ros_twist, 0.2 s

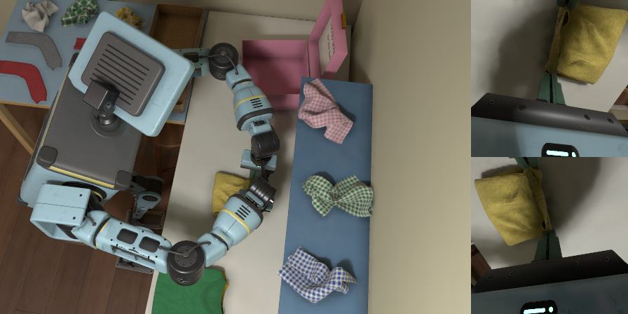R 536 -64 839, -15 11 -98, 99 0 -15, 2. L 534 55 838, -14 -9 -99, -99 1 14, 2. Base. Camera 578 -639 2399, -7 43 -90, 99 13 -1

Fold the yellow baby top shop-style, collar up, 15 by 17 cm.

right_twist: {linear: {x: 0.001, y: 0.001, z: -0.048}, angular: {x: 0.00, y: 0.00, z: 0.00}}
right_gripper: {position: 0.001}
left_twist: {linear: {x: 0.005, y: 0.000, z: -0.044}, angular: {x: 0.00, y: 0.00, z: 0.00}}
left_gripper: {position: 0.000}
cmd_vel: {linear: {x: 0.000, y: 0.000}, angular: {z: 0.00}}
